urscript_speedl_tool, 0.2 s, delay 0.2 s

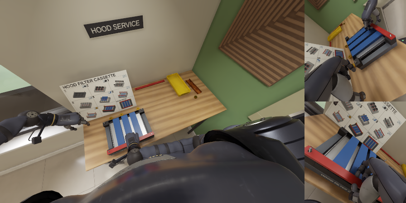R -131 686 120, -3 100 2, -39 -3 92, 9, tips 16 30 107, 18 63 108, 6 45 62, -10 43 56, -22 42 51. L -433 611 198, 0 100 0, -93 0 -38, 40, tips 15 -9 124, 15 -84 126, 6 -44 74, -10 -40 66, -21 -39 60. Base. Head -18 58. Camera 748, 0 85 53, 100 0 0

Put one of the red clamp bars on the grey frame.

speedl(in_tool([-0.001, 0.005, 0.006, 0.00, 0.00, 0.00]), a=5) # right
rq_move(255) # right
set_thumb([0.000, 0.000, 0.000]) # right
set_index([0.000, 0.000, 0.000]) # right
set_middle([0.000, 0.000, 0.000]) # right
set_ring([0.000, 0.000, 0.000]) # right
set_little([0.000, 0.000, 0.000]) # right
speedl(in_tool([0.000, 0.000, 0.000, 0.00, 0.00, 0.00]), a=5) # left
rq_move(150) # left
set_thumb([0.000, 0.000, 0.000]) # left
set_index([0.000, 0.000, 0.000]) # left
set_middle([0.000, 0.000, 0.000]) # left
set_ring([0.000, 0.000, 0.000]) # left
set_little([0.000, 0.000, 0.000]) # left
set_base([0.000, 0.000, 0.00])
set_head([0.00, 0.00])
